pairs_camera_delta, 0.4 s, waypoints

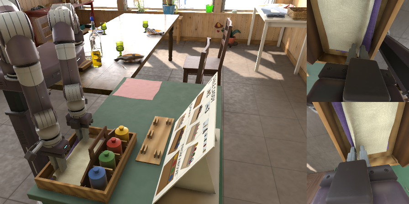R -345 240 861, 2 86 52, 97 11 -23, 16. L -301 154 1004, 2 86 51, -97 -10 22, 16. Base. Camera 1538, -2 -85 -52

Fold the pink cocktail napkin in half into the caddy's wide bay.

R: position x=-1 y=-73 z=-43 rotation rx=-0.1 ry=+0.0 rz=+0.0 | L: position x=-2 y=-73 z=-44
